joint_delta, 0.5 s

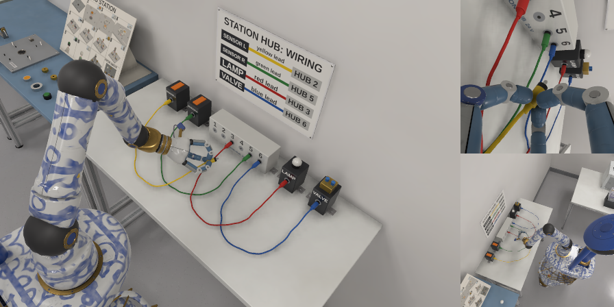R joints -22 32 1 127 77 -57 17, 555 -13 79, 65 -61 -46, -19 -71 68, 8, tips 0 -15 133, 7 4 129, -11 8 133. Torso joints 537. Base. Camera -17 -563 970, 53 43 -73, 68 -73 6

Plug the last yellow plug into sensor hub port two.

R508521495467322574452492t499518484i494497499m520480473 B500500500
